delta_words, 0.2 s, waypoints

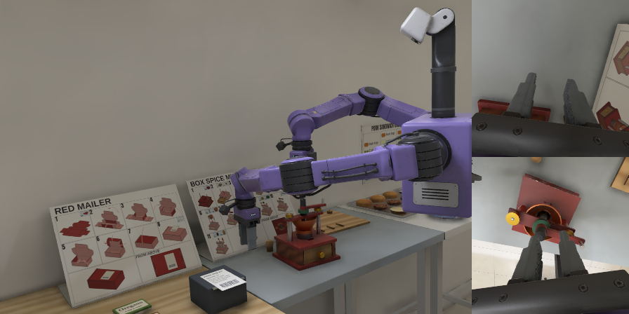R 206 322 1427, 0 100 0, 54 0 84, 27. L 9 492 1377, 0 100 0, -45 0 89, 41. Base. Camera 568, -1 15 99, 100 7 0

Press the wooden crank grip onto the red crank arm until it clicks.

R right 15 up 4 away 55 tipaway 0 L right 16 up 17 away 27 tipaway 0
